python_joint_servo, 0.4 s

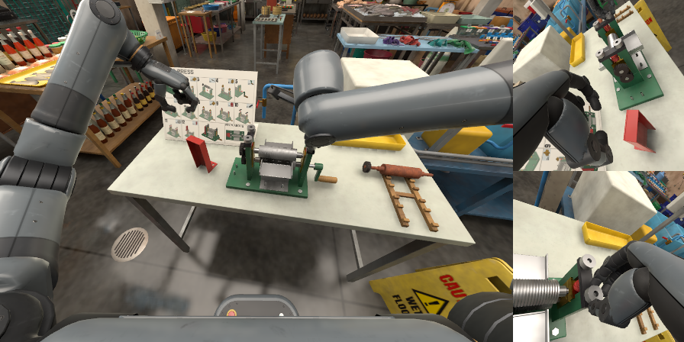R joints 113 74 -97 136 80 -94 126, 496 -157 1006, 0 0 -100, 72 -70 0, 14, tips 13 32 122, 25 64 124, 6 61 123, -14 43 57. L joints 59 52 -18 83 98 -102 -43, 609 228 1039, -1 0 -100, -12 99 0, 17, tips 17 -23 108, 26 -70 109, 6 -44 75, -13 -40 67. Torso joints 560. Base. Head 0 49. Camera 127 -1 1312, 66 0 -75, 0 -100 0
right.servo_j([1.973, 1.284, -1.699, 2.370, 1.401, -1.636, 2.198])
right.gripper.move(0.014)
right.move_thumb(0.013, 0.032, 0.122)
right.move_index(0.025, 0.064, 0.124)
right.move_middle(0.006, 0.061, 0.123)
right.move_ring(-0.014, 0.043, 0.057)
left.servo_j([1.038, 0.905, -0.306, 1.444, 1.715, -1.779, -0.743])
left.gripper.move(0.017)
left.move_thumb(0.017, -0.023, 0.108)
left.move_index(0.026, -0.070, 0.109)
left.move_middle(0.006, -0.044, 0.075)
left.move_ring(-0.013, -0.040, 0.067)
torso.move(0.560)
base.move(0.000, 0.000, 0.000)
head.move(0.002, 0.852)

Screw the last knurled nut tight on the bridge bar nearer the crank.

right.servo_j([1.975, 1.243, -1.693, 2.335, 1.443, -1.679, 2.275])
right.gripper.move(0.000)
right.move_thumb(0.028, 0.068, 0.104)
right.move_index(0.023, 0.045, 0.116)
right.move_middle(0.006, 0.047, 0.117)
right.move_ring(-0.013, 0.042, 0.057)
left.servo_j([1.040, 0.903, -0.308, 1.436, 1.714, -1.779, -0.749])
left.move_thumb(0.017, -0.024, 0.108)
left.move_index(0.027, -0.070, 0.109)
left.move_middle(0.006, -0.043, 0.074)
